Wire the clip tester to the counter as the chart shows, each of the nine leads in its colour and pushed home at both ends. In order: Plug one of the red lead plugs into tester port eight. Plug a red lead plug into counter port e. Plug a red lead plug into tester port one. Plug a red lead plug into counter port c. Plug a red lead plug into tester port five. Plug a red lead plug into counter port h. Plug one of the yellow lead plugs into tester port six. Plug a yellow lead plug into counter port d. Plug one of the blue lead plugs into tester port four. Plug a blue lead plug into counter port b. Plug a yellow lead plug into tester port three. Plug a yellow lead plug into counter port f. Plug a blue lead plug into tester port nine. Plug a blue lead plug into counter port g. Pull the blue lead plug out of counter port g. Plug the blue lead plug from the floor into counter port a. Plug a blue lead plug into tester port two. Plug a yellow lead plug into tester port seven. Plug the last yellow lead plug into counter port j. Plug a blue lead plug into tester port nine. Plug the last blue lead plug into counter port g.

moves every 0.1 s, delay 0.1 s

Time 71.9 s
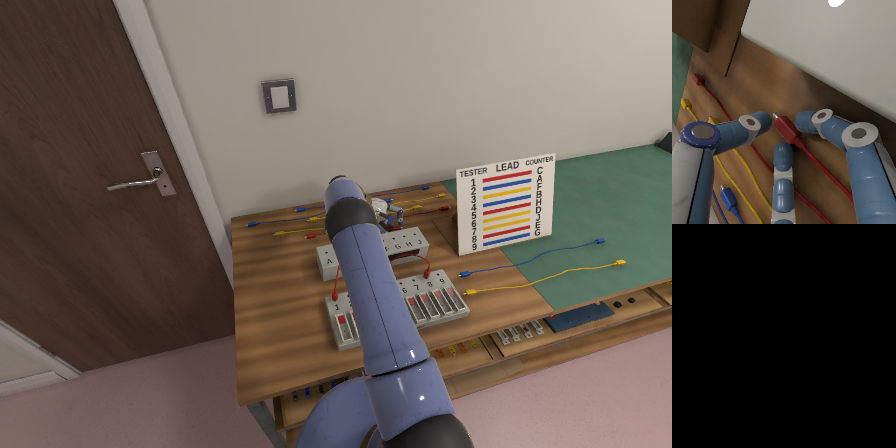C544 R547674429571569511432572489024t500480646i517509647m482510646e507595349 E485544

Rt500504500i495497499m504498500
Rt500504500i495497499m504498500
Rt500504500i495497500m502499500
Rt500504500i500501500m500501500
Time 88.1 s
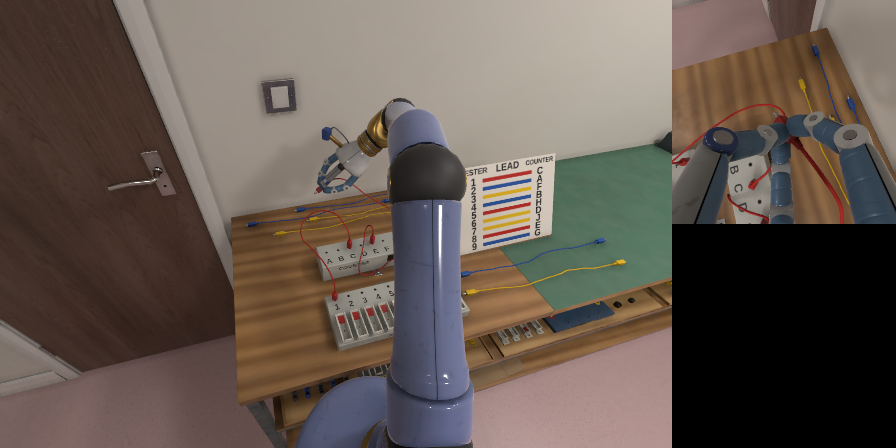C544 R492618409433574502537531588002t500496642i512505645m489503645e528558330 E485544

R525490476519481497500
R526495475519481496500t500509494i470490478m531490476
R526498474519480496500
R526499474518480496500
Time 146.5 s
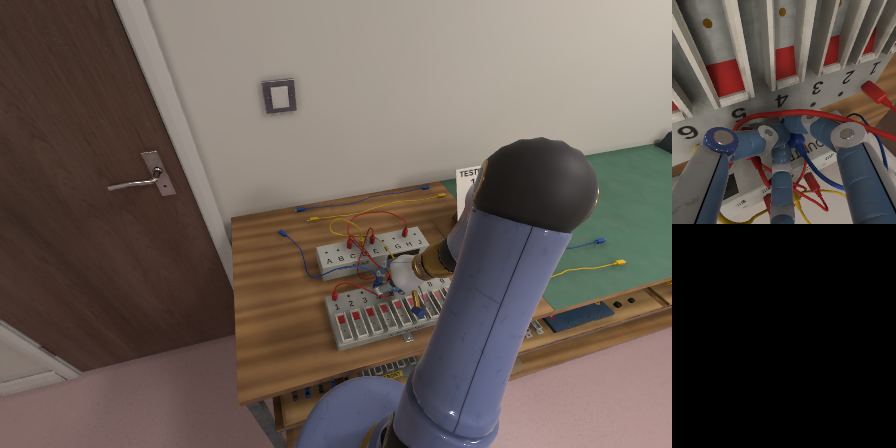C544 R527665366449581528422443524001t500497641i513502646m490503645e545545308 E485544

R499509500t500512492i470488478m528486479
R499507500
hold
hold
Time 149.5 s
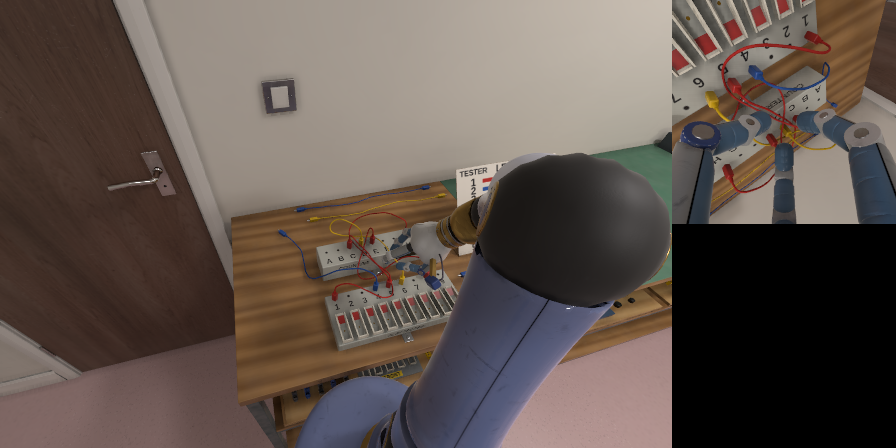C544 R533632364448580530439441552027t500479647i518511647m482511647e536536287 E485544

R486468511488521510500
R483473514488521510500
R480479516487521511500
R479484518487521511500
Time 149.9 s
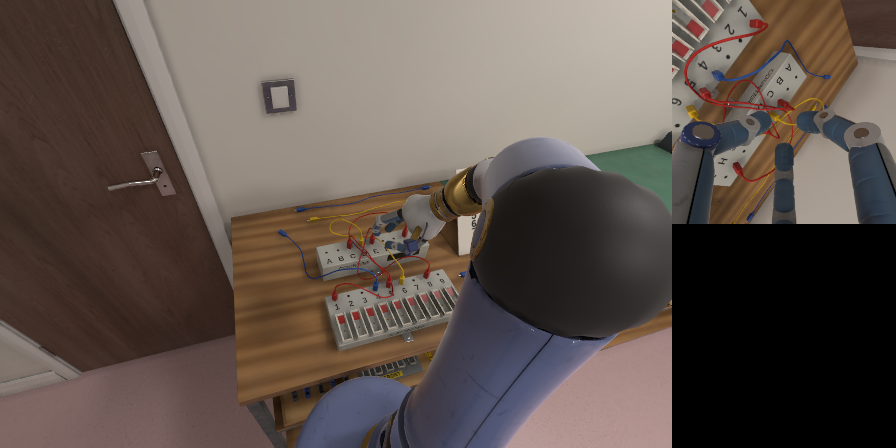C544 R526619370446578531468447579027t500479647i518511647m482511647e532535281 E485544

R478489519488521511500
R477492519488521511500
R476495518487521511500
R477498518487521511500
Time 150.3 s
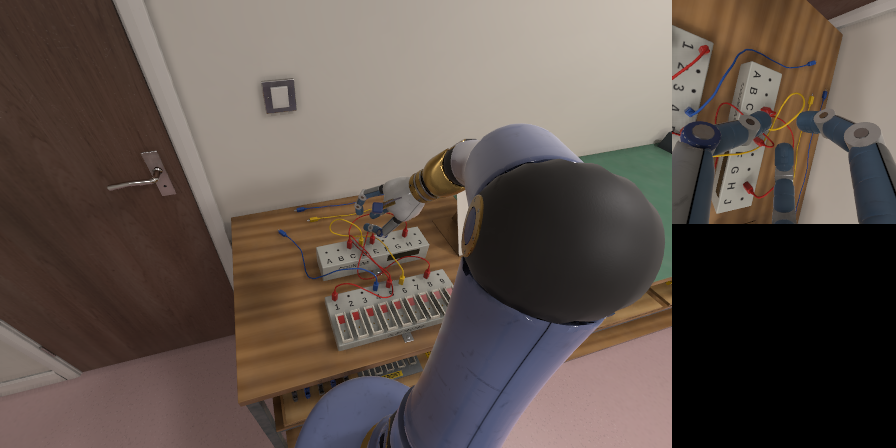C544 R516614378444576533503462593027t500479647i518511647m482511647e532535284 E485544

R477500518487521512500
R478501518487521512500
R478502518486521512500
R477505518486521512500
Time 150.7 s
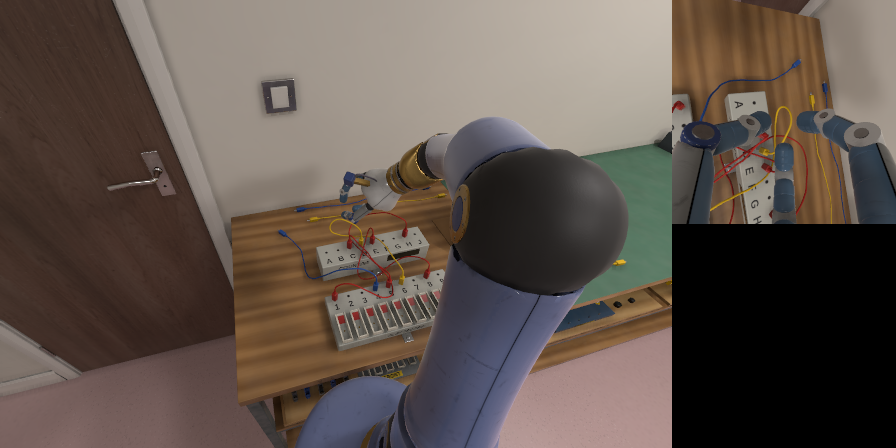C544 R505614386442573535538486592027t500479647i518511647m482511647e531536289 E485544

R478507518487521512500
R479509516486520512500
R480511516486520512500
R480513517486520512500
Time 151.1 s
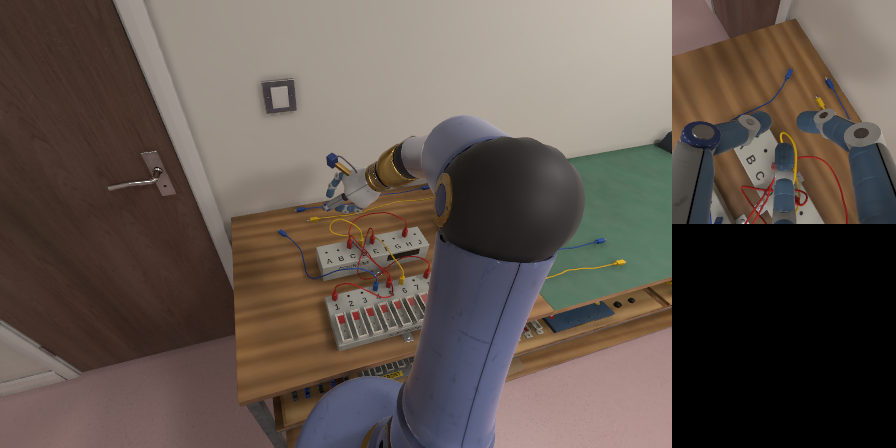C544 R496618394440571537564515576027t500479647i518511647m482511647e531538296 E485544

R480516515486520512500
R482518514486520512500
R483520514486520513500
R483523514486519513500
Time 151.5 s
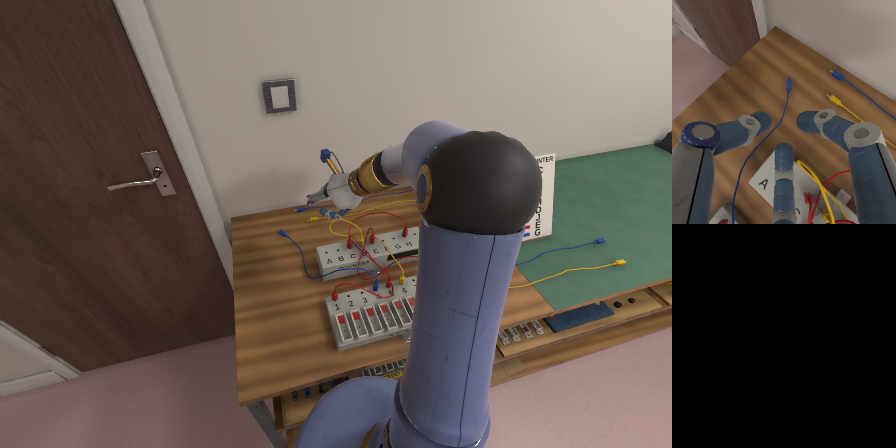C544 R487625400438568539577543547027t500479647i518511647m482511647e529541304 E485544

R484526513485519513500
R484527512485519513500
R484529512486518512500
R484531513486518512500e501517526
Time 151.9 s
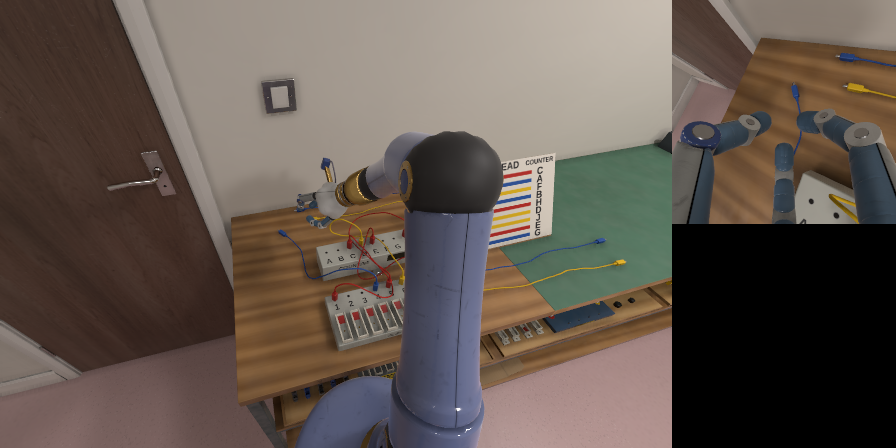C544 R479637406437565541575565513027t500479647i518511647m482511647e528546314 E485544

R482533514485518513500
R481535515486517513500
R480536515488515511500
R482535514490512509500
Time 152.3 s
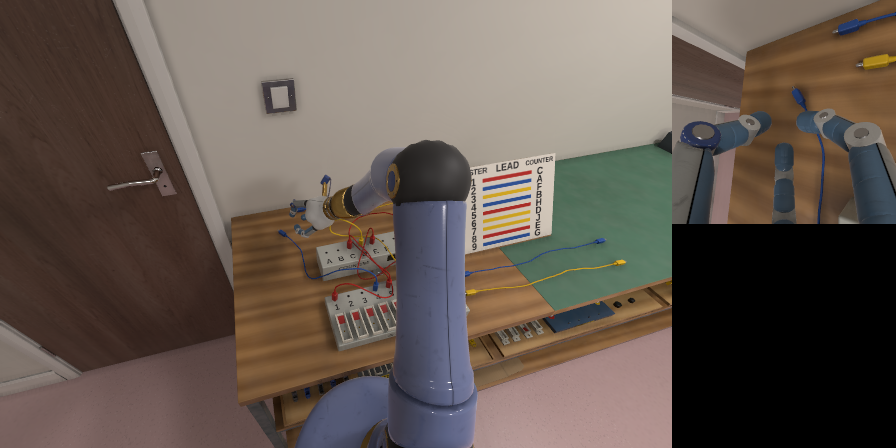C544 R471652413435563543560577479027t500479647i518511647m482511647e527555326 E485544

R484531512493508506500
R487525510497505503500
R493514506499502501500
hold
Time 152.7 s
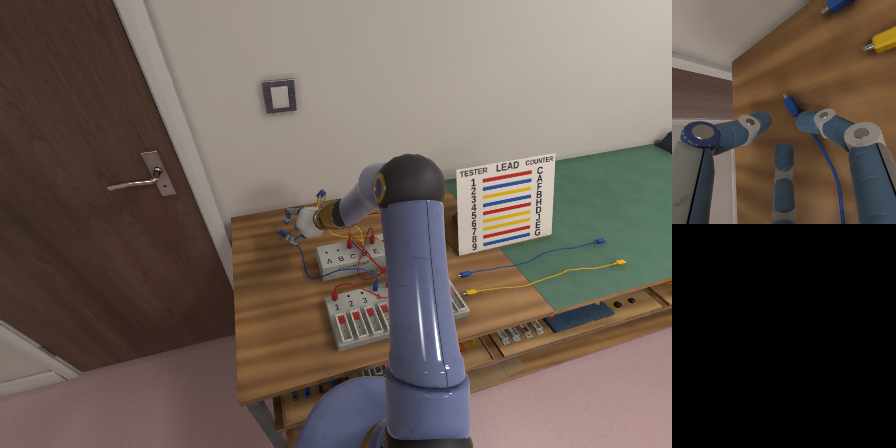C544 R464664418435562544551579465027t500479647i518511647m482511647e525566336 E485544

hold
hold
R491505506501497500500
R483511512500495500500
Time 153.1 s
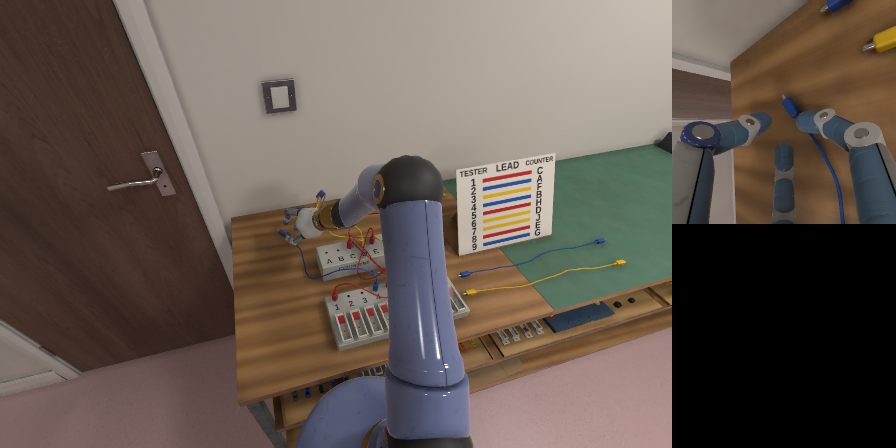C544 R464664419435562544551579466027t500479647i518511647m482511647e525567337 E485544

R483515512500495500500
R488515509500497500500
R493513505
R496510502501499501500
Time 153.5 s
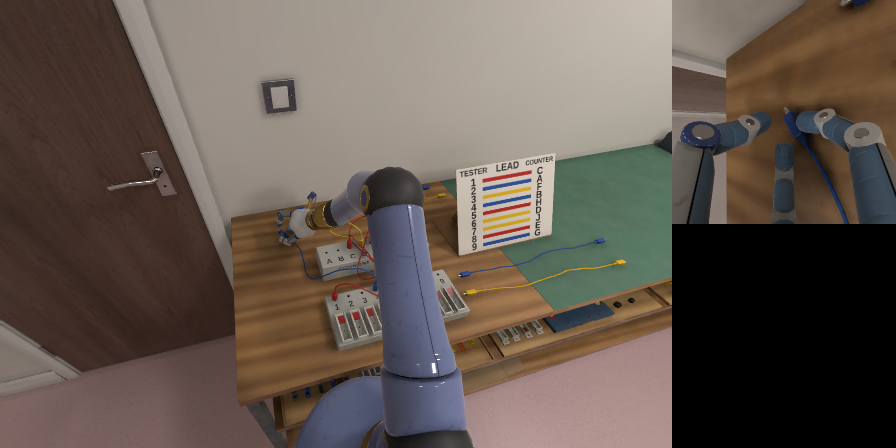C544 R457671423432562539554578469027t500479647i518511647m482511647e521575342 E485544

R499506500
hold
R500500500
hold
Rt500503500i498499500m503499500
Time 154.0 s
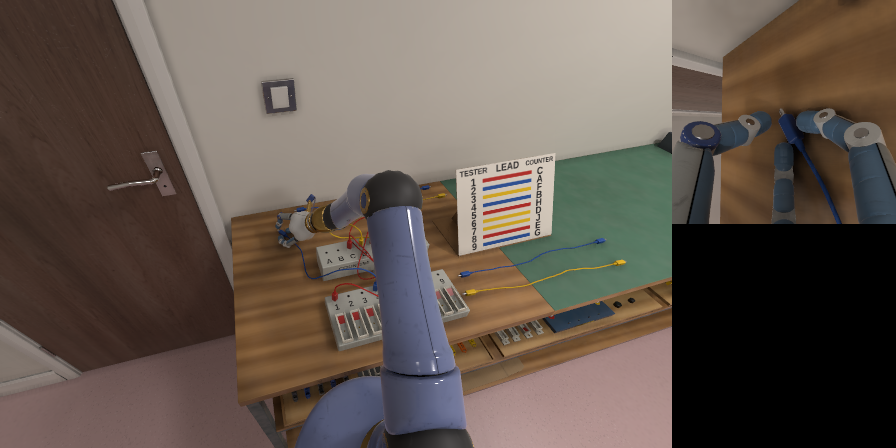C544 R456673423431561539553579470026t500479647i518511647m482510647e521578344 E485544

Rt500505500i496498500m504498500
Rt500505500i496498500m504497500
Rt500505500i496498500m505497500
Rt500505500i496497500m505497500
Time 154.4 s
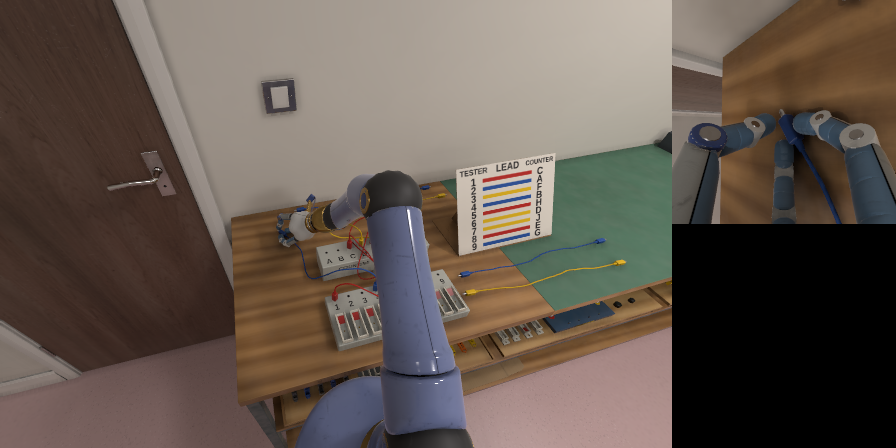C544 R456673423431561539553579470018t500484647i515509647m485508647e521578344 E485544

Rt500505500i496497500m505497500
Rt500501500i498499499m502499499
Rt500505497i491496495m509495495
Rt500511493i482491489m518491488
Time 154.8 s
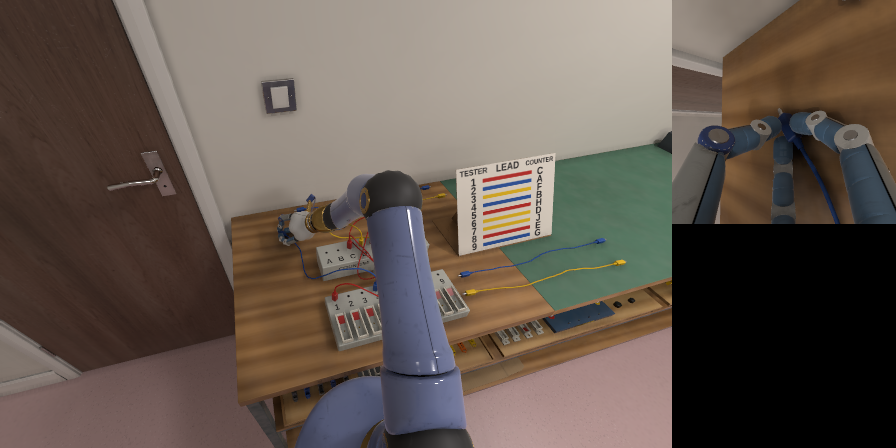C544 R456673423431561539553579470011t500488647i514507647m488506647e521578344 E485544

Rt500518489i474487482m526487481
Rt500516490i472487480m528487479
Rt500513492i471488479m528488479
hold
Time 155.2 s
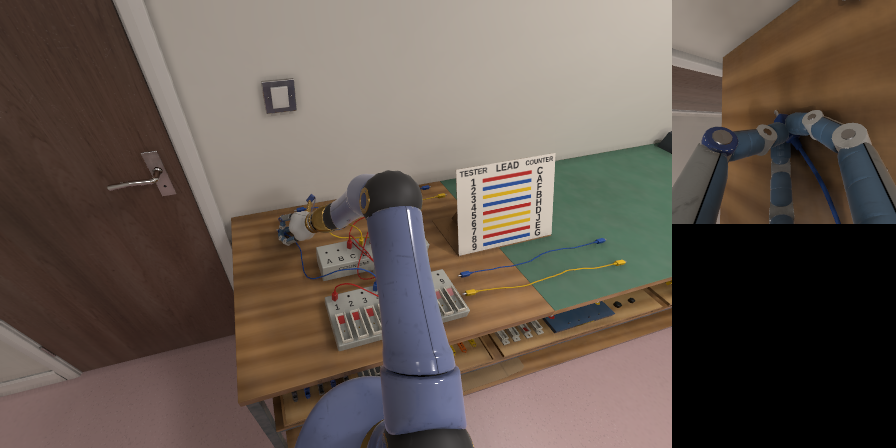C544 R456673423431561539553579470002t500496642i512503645m490502645e521578344 E485544

hold
R500491500
R501480500500500499500m528489479
R504469497501500498500i471489478
R508461494502499496500
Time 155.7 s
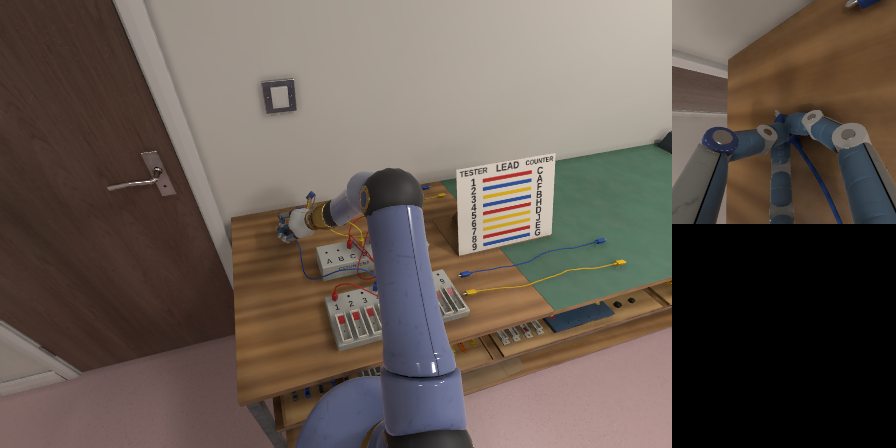C544 R456669423432561539553579470002t500496642i512503645m490502645e521575342 E485544

R514452490504497492500
R518447486505495489500
R520447484506494485500
R522450485507493482500
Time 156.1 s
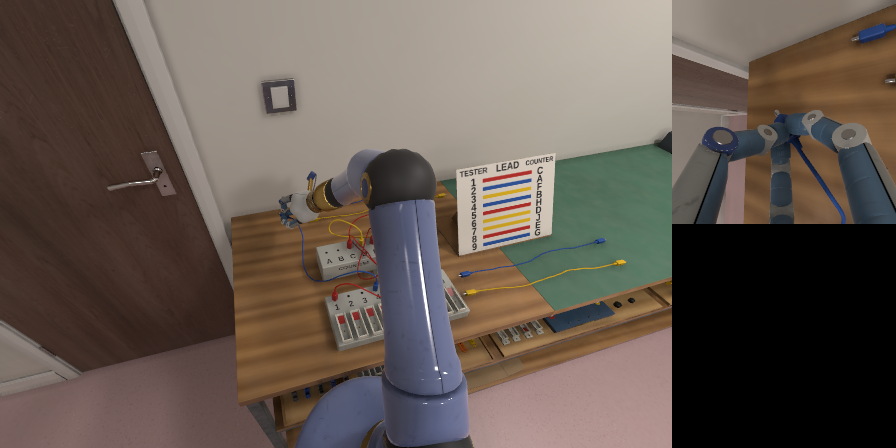C544 R462649419437566541563574477002t500496642i512503645m490502645e520559330 E485544

R521454485508491480500t500511493i470490479
R520458485507490478500
R519462485507489477500
R520466485507489477500
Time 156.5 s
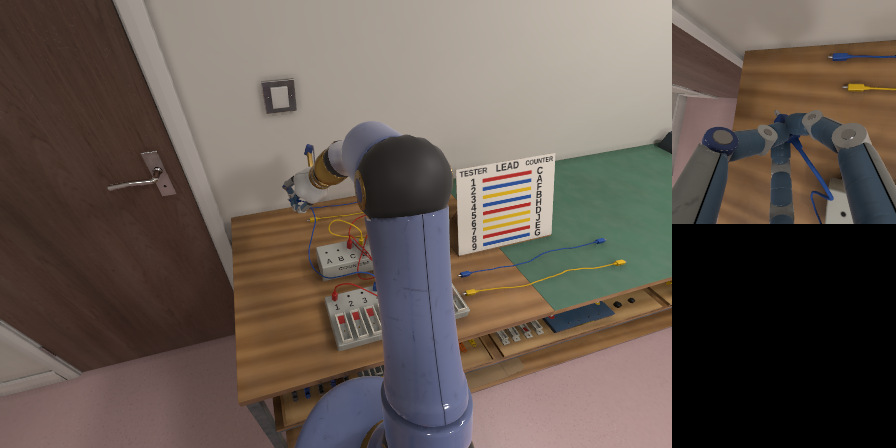C544 R472629412452577542583555493002t500496642i512503645m490502645e516546313 E485544

R520473485505489477500
R521479485504488476500i470491478m529490479
R522487485504487476500
R522495484503487476500
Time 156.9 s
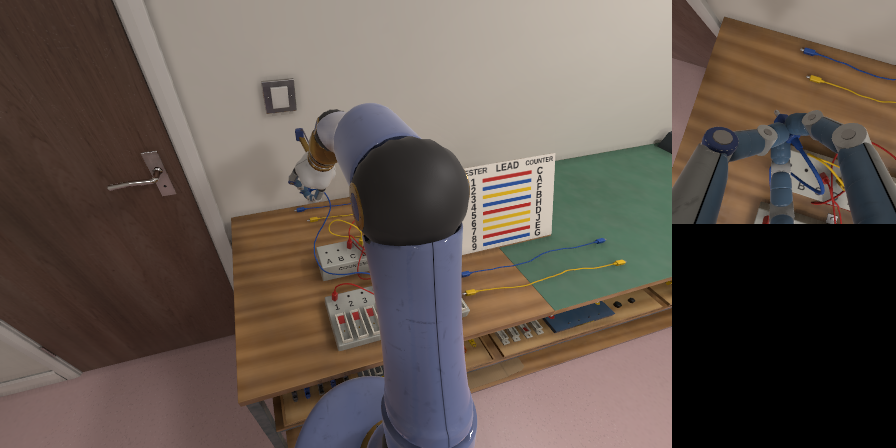C544 R481617405473586543596524513002t500496642i512503645m490502645e515541301 E485544

R520504485502487476500t500510493i469491478
R518512486501487476500
R515517488500487475500
R512521490499487475500m529490478
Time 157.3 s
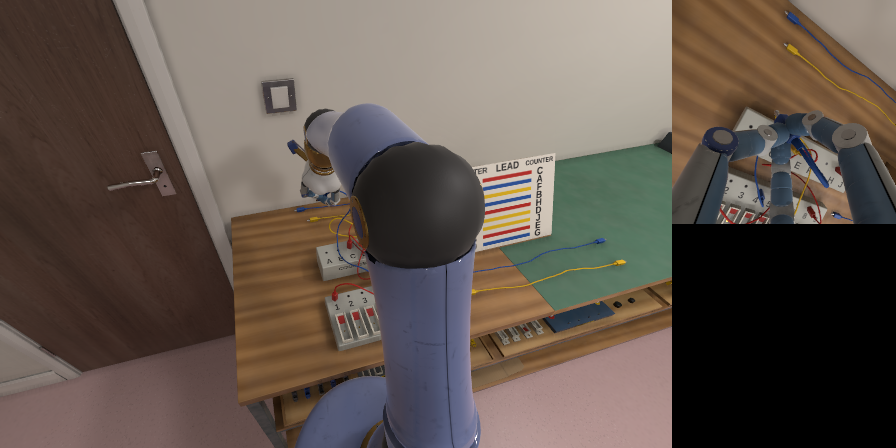C544 R491619398495590544594489532002t500496642i512503645m490503645e514539295 E485544

R508525492498487475500t500510494i469491477
R507527493497487475500m530490478
R506528494496487476500t500509494
R506530494495488477500
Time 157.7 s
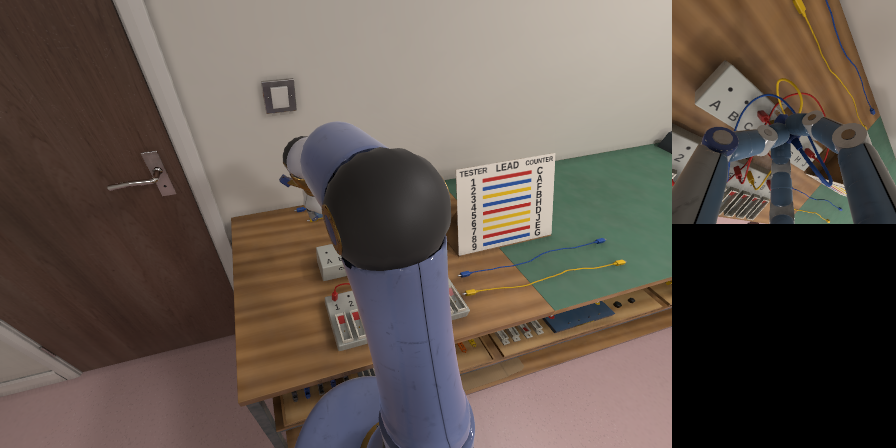C544 R496629394520588543576458550002t500497642i512503645m490503645e508541297 E485544

R505532495496490480500
R504534496496492484500i468491477
R503531497497495490500t500509495
R501524498
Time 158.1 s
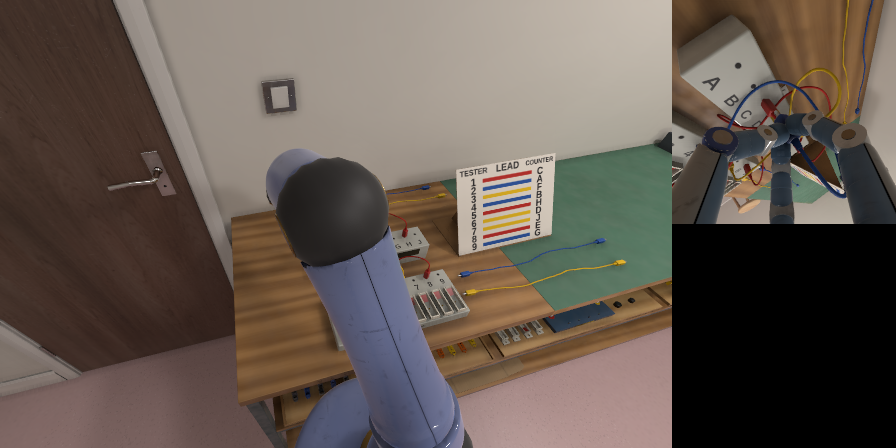C544 R499643392539582542552443564002t500497642i512503645m490503645e497546302 E485544

R501513499i468491476m530490477
hold
R500500500t500508495
Rm531490477
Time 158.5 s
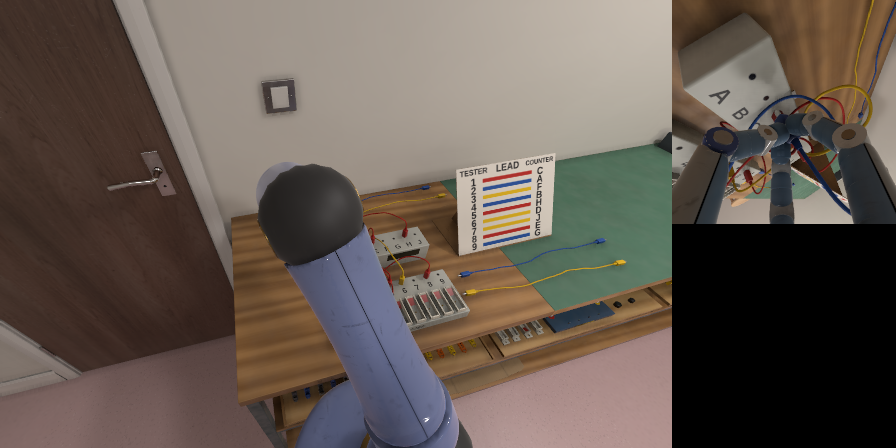C544 R499650392541581542549442565002t500496642i512503645m490503645e494549304 E485544

R500501500
R498504499499500501500
R497508498499500502500
R498509499
